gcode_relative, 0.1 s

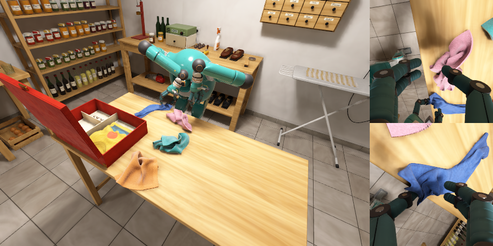R 418 29 37, 40 -34 -85, 64 -56 53, 44, tips 0 -31 145, 12 30 147, -12 30 146. L 443 273 140, -1 -1 -100, 99 -17 -1, 35, tips 0 27 145, 12 -25 147, -12 -26 147. Base. Camera 1271 660 714, -68 -37 -63, -51 86 5

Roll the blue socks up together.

T1 G91 G1 X-0.7 Y0.5 Z-0.8 A0.1 B0.1 C0.0 S36.1
T1 M100 (thumb) 0.0 1.7 0.0
T1 M100 (index) 0.0 -2.0 0.0
T1 M100 (middle) 0.0 -2.0 0.0
T2 G91 G1 X0.0 Y0.0 Z0.0 A0.0 B0.0 C0.0 S34.6
